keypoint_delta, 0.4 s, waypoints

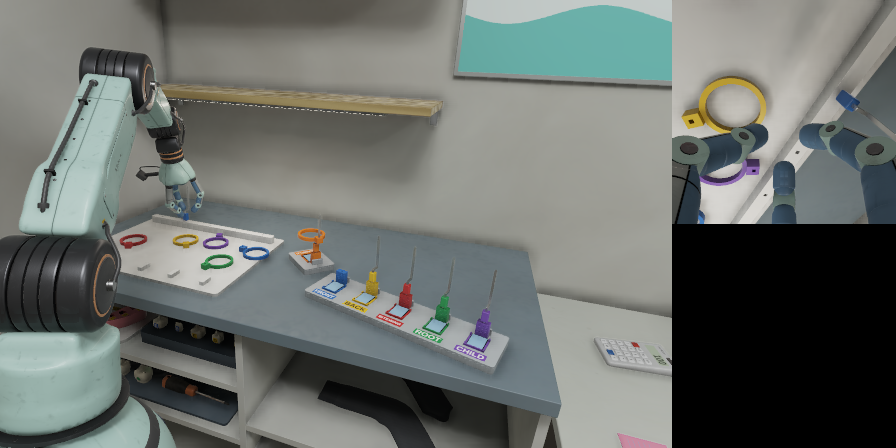R -414 396 1128, 8 98 18, 33 -20 92, 28, tips 0 -22 147, 19 11 146, -18 11 147. Base. Camera 487, 1 35 94, 100 -4 0

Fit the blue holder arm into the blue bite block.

R469513552499500496501498505t500500500i500500500m500500500
